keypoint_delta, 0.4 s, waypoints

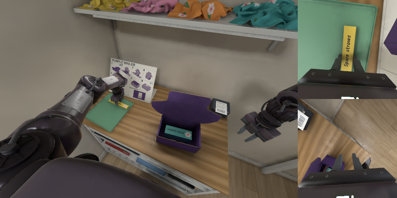R 456 511 225, 0 100 0, 31 0 -95, 30. L -257 710 599, -15 99 8, 45 0 89, 34. Base. Camera 730, 0 74 67, 100 0 0

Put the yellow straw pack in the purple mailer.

R500500500 L518459478497499496502499504 B500500500
